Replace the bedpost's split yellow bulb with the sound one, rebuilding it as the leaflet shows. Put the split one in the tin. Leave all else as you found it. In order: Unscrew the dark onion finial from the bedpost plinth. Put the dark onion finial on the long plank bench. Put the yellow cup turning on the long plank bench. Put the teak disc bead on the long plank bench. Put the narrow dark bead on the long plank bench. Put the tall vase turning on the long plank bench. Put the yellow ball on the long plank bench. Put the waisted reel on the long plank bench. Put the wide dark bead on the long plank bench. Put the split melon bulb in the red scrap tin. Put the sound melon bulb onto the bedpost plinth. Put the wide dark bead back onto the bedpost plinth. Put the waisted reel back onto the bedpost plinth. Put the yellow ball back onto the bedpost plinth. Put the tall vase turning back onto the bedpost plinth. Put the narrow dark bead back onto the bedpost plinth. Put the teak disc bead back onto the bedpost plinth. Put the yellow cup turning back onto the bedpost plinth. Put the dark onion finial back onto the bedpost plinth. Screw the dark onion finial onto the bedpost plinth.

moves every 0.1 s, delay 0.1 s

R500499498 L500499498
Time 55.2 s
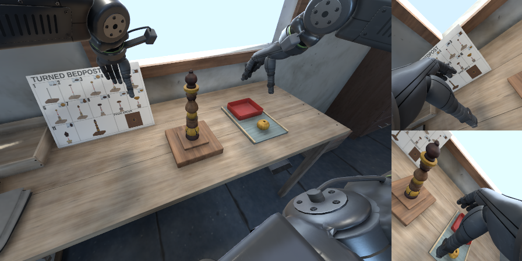C543 R547551355500600500449500586081t513490603i518589604m503590605r489590602l476588586e610519282 L455551351500600500551500414081t513510603i518411604m503410605r489410602l476412586e433505262 E469543

R500497498 L500497498
R500492498e500493501 L500492498e501494501
R499484499e500485501 L499485498e501486501
R499476499e500478501 L499477498e501479501
R499469498e499474502 L499470498e501476501
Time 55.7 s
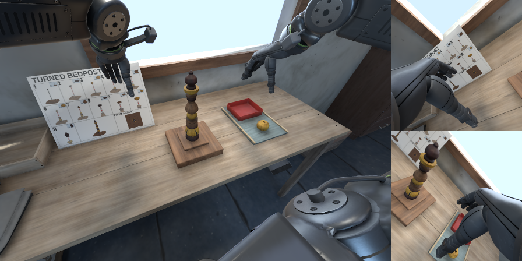C543 R547550355500600500449500586081t513490603i518589604m503590605r489590602l476588586e610518282 L455550351500600500551500414081t513510603i518411604m503410605r489410602l476412586e433503262 E469543

R500468498e499473502 L500468499e501474501
R500468498e500472501 L500468499e501473501
R500471499e500472501 L500470499e501473501
R500472499e500473501 L499471498e501473501
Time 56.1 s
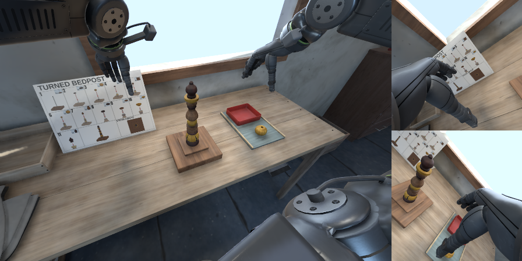C543 R547549355500600500449500586081t513490603i518589604m503590605r489590602l476588586e610518282 L455549351500600500551500414081t513510603i518411604m503410605r489410602l476412586e433503262 E469543

R500473499e500473501 L499472498e501474501
R499473498e500474501 L499473498e501474501
R499473498e500474501 L500474498e501475501
R499474498e500475501 L500474498e501475501
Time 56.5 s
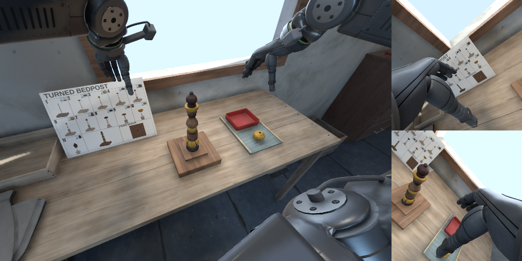C543 R547549355500600500449500586081t513490603i518589604m503590605r489590602l476588586e610518282 L455549351500600500551500414081t513510603i518411604m503410605r489410602l476412586e433503262 E469543

R500473498e500475501 L500474499e501475501
R500473498e500474501 L500473499e500475502
R500476498e501474501 L499476498e500474502
R500482499e501477501 L499482498e499477502
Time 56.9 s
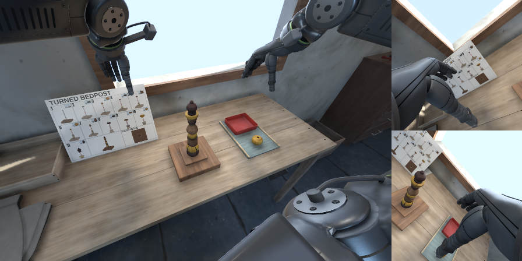C543 R547549355500600500449500586081t513490603i518589604m503590605r489590602l476588586e610519282 L455549351500600500551500414081t513510603i518411604m503410605r489410602l476412586e433505262 E469543

hold
R499495498
hold
hold
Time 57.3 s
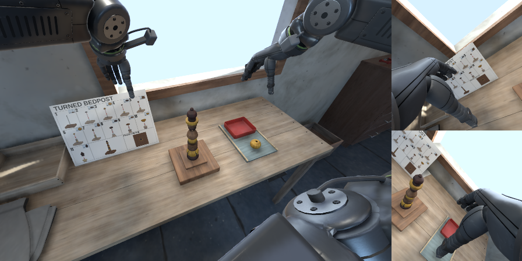C543 R547551355500600500449500586081t513490603i518589604m503590605r489590602l476588586e610520282 L455551351500600500551500414081t513510603i518411604m503410605r489410602l476412586e432505262 E469543

L500498498
R500498498
hold
B500497499
B501489495
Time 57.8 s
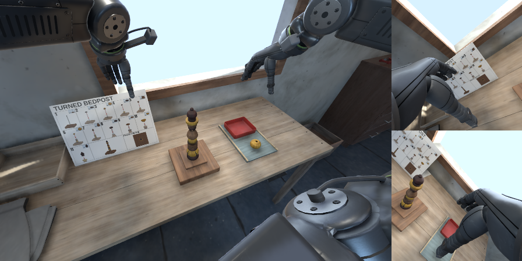C543 R547551355500600500449500586081t513490603i518589604m503590605r489590602l476588586e611520282 L455551351500600500551500414081t513510603i518411604m503410605r489410602l476412586e433505263 E469543

B503477490
B504467486
B505458483
B506452480
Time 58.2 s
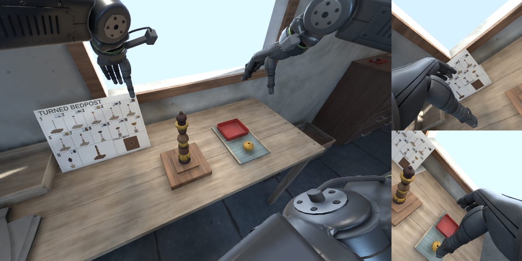C543 R548551356500600500449500586081t513490603i518589604m503590605r489590602l476588586e611520282 L456551352500600500551500414081t513510603i518411604m503410605r489410602l476412586e434505263 E469543

B506448478
B506448478
B505449479
B505453480
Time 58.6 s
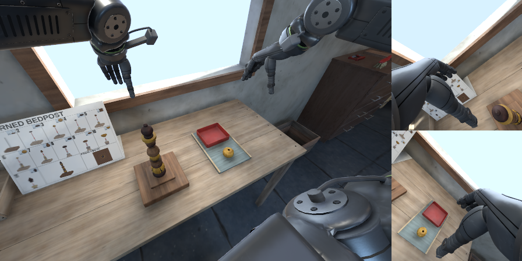C543 R547551355500600499449500586081t513490603i518589604m503590605r489590602l476588586e610520281 L455551351500600500551500414081t513510603i518411604m503410605r489410602l476412586e432505262 E469543

B505460483
B504469487
B502478491
B501489495
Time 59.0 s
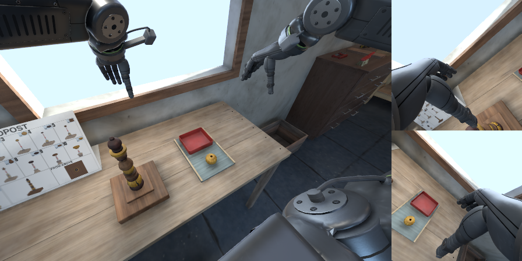C543 R547551355500600499449500586081t513490603i518589604m503590605r489590602l476588586e608519280 L454551351500600500551500414081t513510603i518411604m503410605r489410602l476412586e430504260 E469543

hold
hold
hold
hold
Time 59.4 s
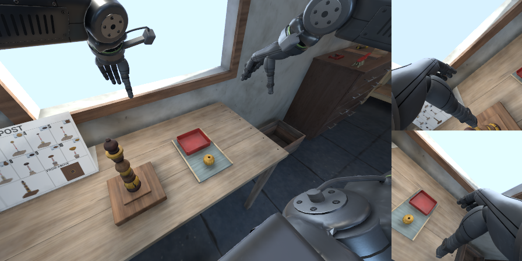C543 R547551355500600500449500586081t513490603i518589604m503590605r489590602l476588586e611519282 L455551351500600500551500414081t513510603i518411604m503410605r489410602l476412586e433505263 E469543

hold
hold
hold
hold
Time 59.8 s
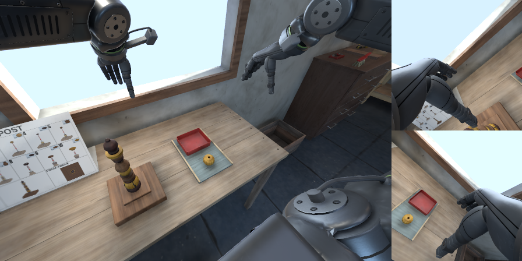C543 R547551355500600500449500586081t513490603i518589604m503590605r489590602l476588586e610520281 L455551351500600500551500414081t513510603i518411604m503410605r489410602l476412586e432505262 E469543

hold
hold
hold
hold
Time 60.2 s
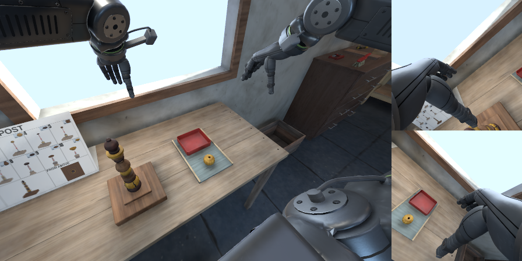C543 R547551355500600500449500586081t513490603i518589604m503590605r489590602l476588586e610520282 L455551351500600500551500414081t513510603i518411604m503410605r489410602l476412586e433505262 E469543

E512500
E539499
E572498
E596497
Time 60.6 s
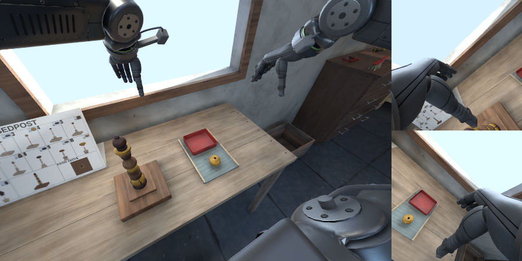C543 R570551345500600500466500594081t513490603i518589604m503590605r489590602l476588586e618520260 L479551358500600500534500406081t513510603i518411604m503410605r489410602l476412586e440505275 E480543

E601497
E584498
E553499
hold
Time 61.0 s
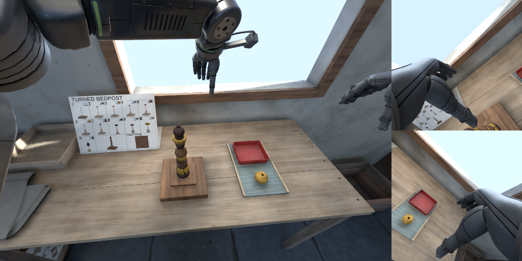C542 R603551317500600500498500600081t513490603i518589604m503590605r489590602l476588586e621520222 L520551359500600500502500400081t513510603i518411604m503410605r489410602l476412586e457505292 E498542

hold
hold
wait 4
Li499500500m500507500r500502500
Li497500500m500525495r500521501l501508504
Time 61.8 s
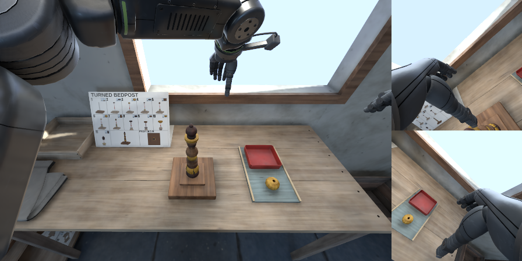C542 R605551314500600500501500600081t513490603i518589604m503590605r489590602l476588586e621520218 L525551358500600500499500400081t513510603i518411604m503412605r489410602l476412586e459505294 E500542

Li496500500m501545478r501546487l503534504
Li496500500m502543461r502550465l506552486
Lm501525464r502532455l505543464
Lm501507483l503520464
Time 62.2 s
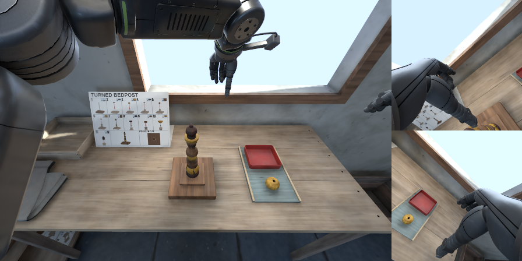C542 R605551314500600500501500600081t513490603i518589604m503590605r489590602l476588586e621520218 L525551358500600500499500400062t513510603i514412604m504460576r491462579l481458582e459505294 E500542

Lm500501493
Lm500501497r500500496
hold
Ri499500500m500493500r500498500 Ll500500498
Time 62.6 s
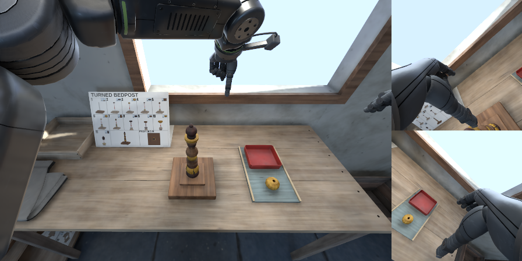C542 R605551314500600500501500600081t513490603i518589604m503590605r489590602l476588586e621520218 L525551358500600500499500400060t513511603i513412604m505463563r492466556l482468553e459505294 E500542

Ri497500500m500474495r500479500l501492504
Ri496500500m501455478r501454487l503466504
Ri496500500m502457461r502450465l506448486 Ll500500498
Rm501475464r502468455l505457464
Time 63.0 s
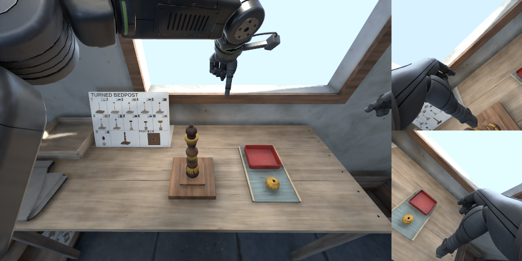C542 R605551314500600500501500600068t513490603i515589604m504552592r490554596l478565592e621520218 L525551358500600500499500400060t513511603i513412604m505464563r492466556l482467552e459505294 E500542

Rm500492480r501490470l503480463
Rm500499493r501499487l501497480
Rr500500496
Rm501500499r500500498l500500498
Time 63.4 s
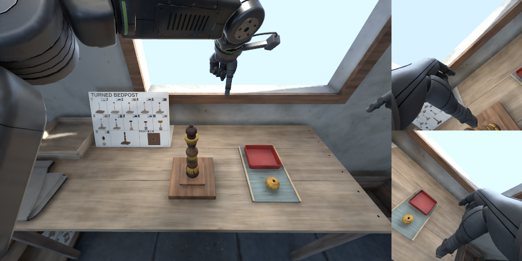C542 R605551314500600500501500600061t513489603i513589604m505537563r492534557l483532553e621520218 L525551358500600500499500400060t513511603i513412604m505464563r492466556l482467550e459505294 E500542

R500501499500500501500r500500498
R501504498500501504500l500500498
R504510498500503508500e508517501
R505517499499504512500e513527502
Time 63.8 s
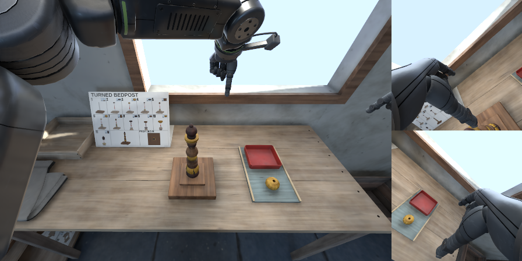C542 R606553313496600500502500600061t513489603i513589604m506537563r492534555l482532551e622522218 L525551358500600500499500400060t513511603i513412604m505464563r492466556l482467550e459505294 E500542

R504524502498504517500l500500499e516536506
R499531506497503520500e518544512
R490537511496501523500e518550519
R478540516494499524500e516551529
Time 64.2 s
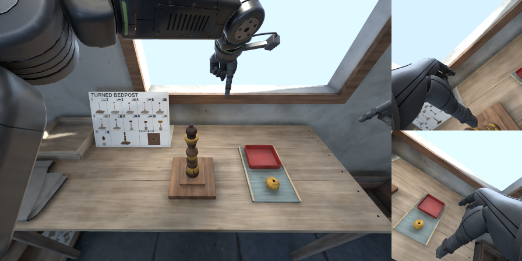C542 R605564316471596497505505600061t513489603i513589604m506537563r492534555l482532550e627535220 L525551358500600500499500400060t513511603i513412604m505464563r492466556l482467550e459505294 E500542

R465541522492495523500e514551540
R451538527489492521500e510545552
R439534530488488517500
R430528530487485512500e497525570 Le502501501
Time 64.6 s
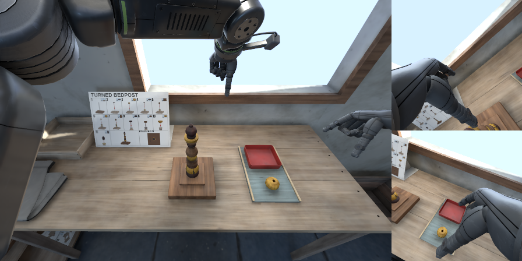C542 R589576324450585482493517598061t513489603i513589604m506537563r492534555l482532550e631551236 L524551358500600500499500400060t513511603i513412604m505464563r492466556l482467550e459505294 E500542

R425522526486484505500e490510573 Le503501501
R426514522487484498500e483492574 Le503501501
R433509517487485490500e478476569
R445504513489487484500e473463562
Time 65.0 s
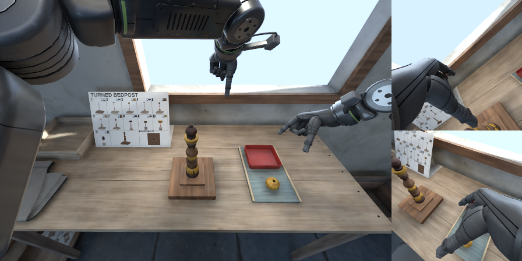C542 R568581331454580462477530593061t513489603i513589604m506537563r492534555l482532550e627551259 L524551358500600500499500400060t513511603i513412604m505464563r492466556l482467550e459505293 E500542

R460500510491490479500e470452551
R475497508493494476500e468447540
R489493507496498474500e468445528
R500490506498502475500e470447518
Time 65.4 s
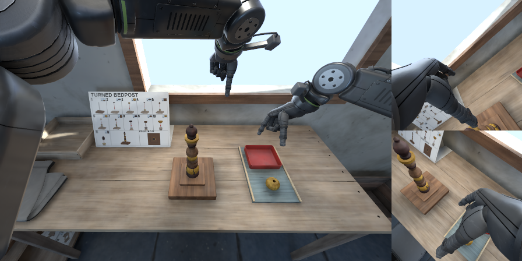C542 R559581334482585451480546586061t513489603i513589604m506537563r492534555l482532550e617535274 L525551358500600500499500400060t513511603i513412604m505464563r492466556l482467550e459505293 E500542

R508487506500504477500e472451510
R512487505501505480500e476458504
R512488504501504484500e480467501
R510490502501503489500e486478500
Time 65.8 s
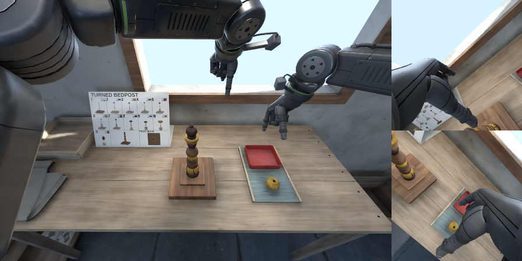C542 R563577336498587451495549587061t513489603i513589604m506537563r492534555l482532550e610521276 L525551358500600500499500400060t513511603i513412604m505464563r492466556l482467550e459505293 E500542

R505493501501502493500
hold
R500498499
hold
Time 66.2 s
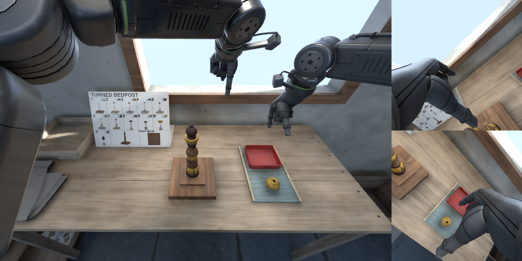C542 R564576337501588452498548588061t513489603i513589604m506537563r492534555l482532550e607517276 L525551358500600500499500400060t513511603i513412604m505464563r492466556l482467550e459505293 E500542

hold
hold
hold
R498499498
R497499497
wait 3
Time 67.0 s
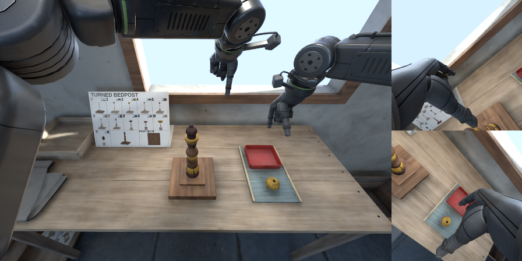C542 R564576336501588452498548588061t513489603i513589604m506537563r492534555l482532550e608517276 L525551358500600500499500400060t513511603i513412604m505464563r492466556l482467550e459505293 E500542

R499499499
hold
R498499499t500503501i500493502 L497500498t500497501i500503501
R495499500500503500500t500508501i500491501 L490501497t500492501i500508501
R489498501500506500500t500511501i500492501 L480503495t500489501i500505501
R482497502500510500500t500506500i500495500 L463507492t500494500i500503500
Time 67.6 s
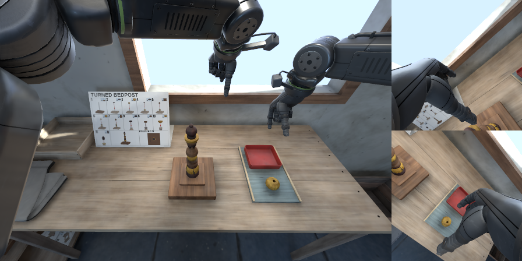C542 R563576337500588452500548587049t513497605i513580605m506537563r492534555l482532550e606517276 L522552357500600500499500400048t513503605i513421607m505464563r492466556l482467550e456504293 E500542

R475496503500513500500t500502500i500499500 L447510489t500496500i500499499
R471496504500516500500t500505501i500493501m500500499l500500499 L437512487i500498499e443492490
R470496505500517500500t500501500i500499500 L432513486i500497498e441494486
R470496505500518500500i500501500 L432514485i500496498e441498484
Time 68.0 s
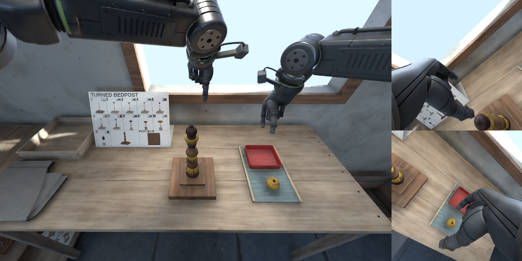C542 R553575339491587452517549586042t513501605i513576606m506537562r492534555l482532550e601514280 L501556354500600500499500400043t513499605i513423607m505464563r492466556l482467550e439501290 E500542

R471496505500518500500 L432514485i500496498e441503482
R471496504500518500500 L433517485t500496500r500500499e442508481
R471496504501517500500m500500501 L434522486t499500500i500494498
R470496504501517500500l500500501e473490511 L441533488499500498500i500497498e443528490
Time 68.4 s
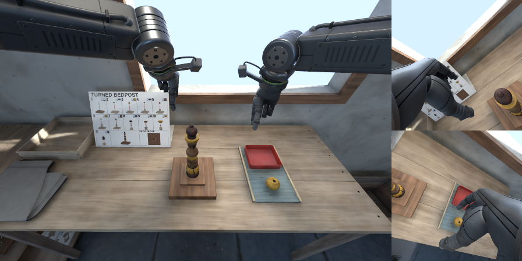C542 R543574341481587455534549581045t513500604i513578606m506537562r492534555l482532550e594510284 L480562350501600500499500400043t513498605i513422607m505464563r492466555l482467550e419503284 E500542

R470496505500517500500e472490511 L451544490499500494500t500502500i500497498e443542497
R470496505500517500500 L466556494499501489500i500498499e449553503
R471496505500518500500 L480563497500501484500i500497498e459554505
R472497504500518500500 L492568500500501482500i500497498
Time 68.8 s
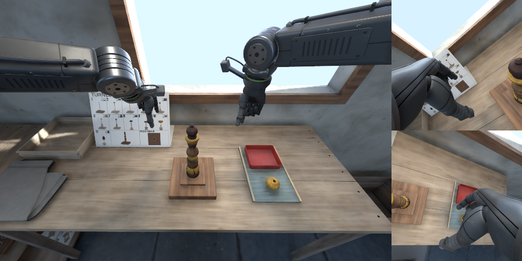C542 R534573343473587460549549572045t513500604i513578606m506537563r492534555l482532550e585507287 L469581348514599500498500400043t513499605i513423607m505464563r492466555l482467550e402518284 E500542

R473496504500518500500 L500569500500501482500t500498500i500494499e477556510
R476497503500517500500 L504570500500501482500t500491500i500501500m500500498r500500499l501500499e483557511
R480497503501517500500 L506570501500501482500t500485500i500509501m500500497r500500497l501500498
R484498502501517501500 L506570502500501483500t500484500i500513501
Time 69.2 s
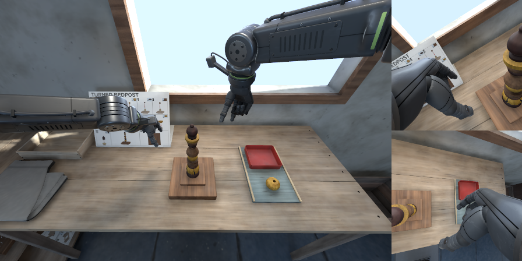C542 R526572345467587465561548562045t513500604i513578606m506537563r492534555l482532550e577506289 L471601349531595499497500400034t513491605i513427608m505464561r492466554l482467549e395536287 E500542

R487499501501517501500 L506568502500501483500t500508500i500493498m500500502r500500502l500500501
R487499500500516501500 L505559501500501482500i500486497
R484499501500514500500 L504550501500500481500t500511499i500490497r500500502
R475501504500509500500 L506547500500500485500t500505499i500495497
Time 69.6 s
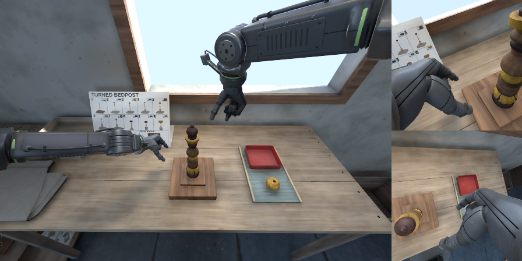C542 R521572346460587472572549550045t513500604i513578606m506537563r492534555l482532550e572505290 L473621350549587498496500400041t513497605i513423607m505464563r492466555l482467550e393553288 E500542

R465504506e466507512 L509549500500500490500
R459508507500502500500e461510514 L515555501500500494500
R460510507e462512514 L521557501
R468510505e470512511 L521549500
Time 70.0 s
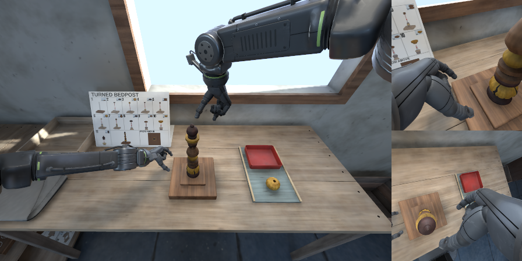C542 R509574348459588474574548547045t513500604i513578606m506537563r492534555l482532550e561507294 L477638350557582497495499400043t513499604i513422605m505464563r492466555l482467550e396569289 E500542

R478508503e479510508 L519536499
R489505501 L513520499
hold
hold
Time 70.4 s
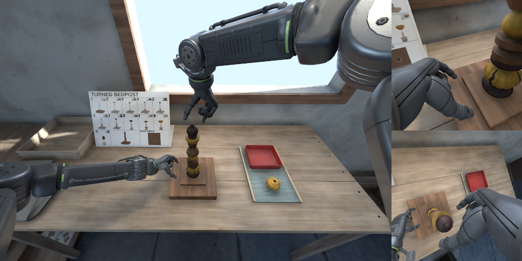C542 R503576350459587474574548547045t513500604i513578606m506537563r492534555l482532550e556509296 L482648350558582497496500400043t513499604i513422605m505464563r492466555l482467550e400577290 E500542

hold
hold
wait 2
R503499499 L501499498
R504499499
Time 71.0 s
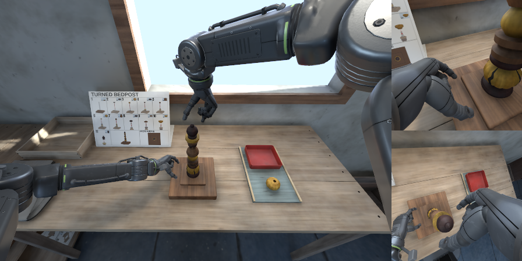C542 R503576350459587474574549547045t513500604i513578606m506537563r492534555l482532550e556509296 L482648350558582497496500400043t513499604i513422605m505464563r492466555l482467550e401577290 E500542

hold
L501499499
hold
hold
R496511494t500503500i500498500 L499503496t500502500i500499500
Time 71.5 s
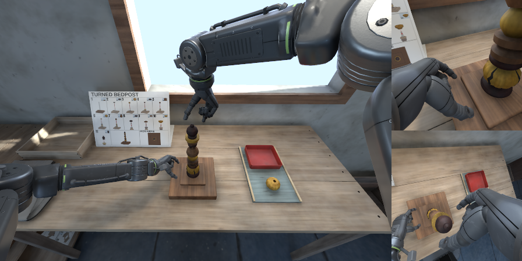C542 R503576350459587474574548547045t513500604i513578606m506537563r492534555l482532550e556509296 L482648350558582497496500400043t513499604i513422605m505464563r492466555l482467550e401577290 E500542

R493522490t500509500i500492500 L497507494
R493530491t500512500i500489500 L496510493
R496529494t500511500i500490500e502516511 L496511494
R499520497t500509500i500489500 L498509496
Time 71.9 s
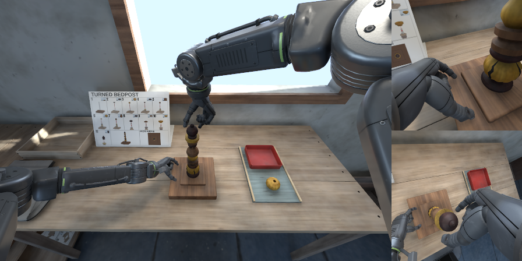C542 R501584348459587474574548547028t513511605i513568606m506537563r492534555l482532550e556512298 L481651348558582497496500400046t513501604i513421605m505464563r492466555l482467550e400579288 E500542

R501511498t500509500i500488500 L499507497
Rt500508500i500491500
Rt500500499i500497499 L501502498
Rt500507499i501492498m500500498r500500499l501501498 L501502499501500501500
